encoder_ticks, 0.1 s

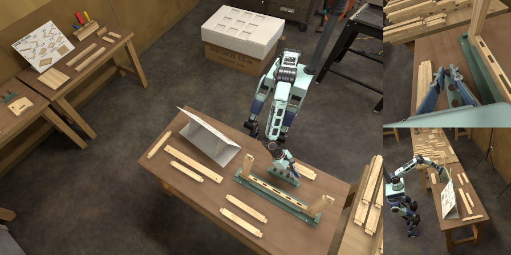R joints -9 61 3 80 63 47 55, 613 307 86, 5 70 -71, 100 -5 2, 17. Torso joints 363. Base. Camera 1247 165 1353, -42 -37 -83, -53 84 -11
1948,2740,2087,2957,2760,2578,2670,17,363,0,0,2048

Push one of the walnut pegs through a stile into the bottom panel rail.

1886,2710,2043,2931,2700,2583,2748,0,363,0,0,2048
